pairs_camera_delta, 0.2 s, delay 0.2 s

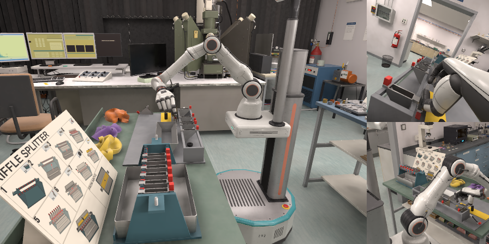R -47 -31 1389, 32 95 -7, 8 -10 -99, 11, tips 25 44 154, 25 91 156, 9 62 105, -14 57 94, -30 55 84. Base. Camera 509, 1 -94 -35

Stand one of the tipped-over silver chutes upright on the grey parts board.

position x=+1 y=+2 z=+1 rotation rx=+0.0 ry=+0.0 rz=+0.2 grip=-5 thumb thumb_x=-1 thumb_y=+3 thumb_z=+1 index index_x=+0 index_y=-5 index_z=+0 middle middle_x=+0 middle_y=+0 middle_z=+0 ring ring_x=+0 ring_y=+0 ring_z=+0 little little_x=+0 little_y=+0 little_z=+0 | base forward=+0 left=+0 turn_left=+0.0
